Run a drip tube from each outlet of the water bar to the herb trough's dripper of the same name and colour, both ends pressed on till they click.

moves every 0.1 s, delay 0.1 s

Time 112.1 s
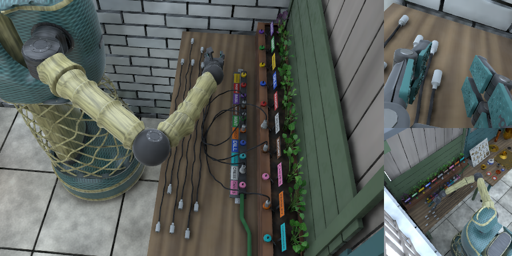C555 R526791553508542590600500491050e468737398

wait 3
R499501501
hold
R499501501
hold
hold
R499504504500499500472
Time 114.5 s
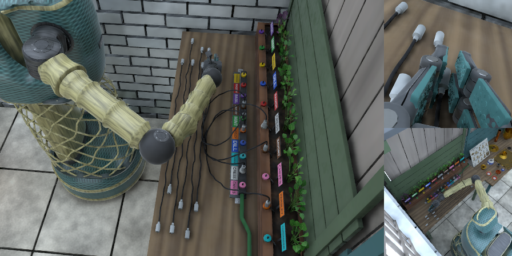C555 R525803560507542591600500492013e471746404

hold
hold
R500498500
R500493499
R499483498499501500500
R498475498498502500500
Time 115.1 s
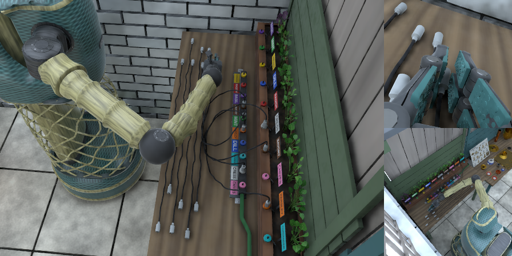C555 R526801560507542590600500492012e471745404

R499470499495503500500
R499470500493505501500e506442505
R499471502492506502500e505439508
R498477503492506502500e505438514
R499482503492506501500e504434520
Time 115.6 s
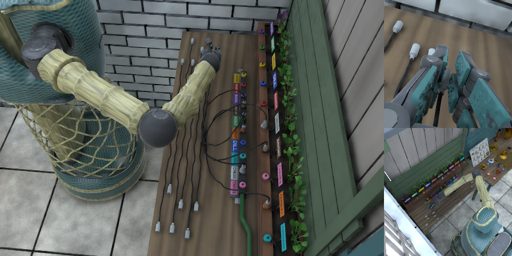C555 R525785559514551585599500483012e475710408

R499483504492506502500e502430526
R499484504492507502500e499430532
R499483505492507502500e496431537
R499482505491507502500e492432541
R500480505490508503500e487434544
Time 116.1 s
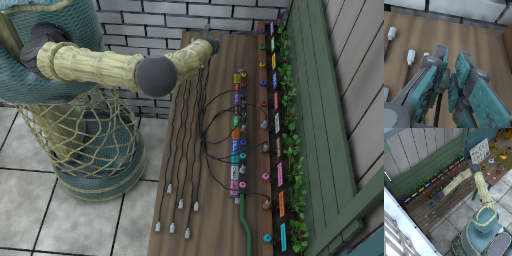C555 R525776560521561576596501472012e474677423

R499478505489509504500e484444541
R499478506489510504500e485460529
R500477506488512505500e487472521
R503472507486516508500
R505469509484521510500
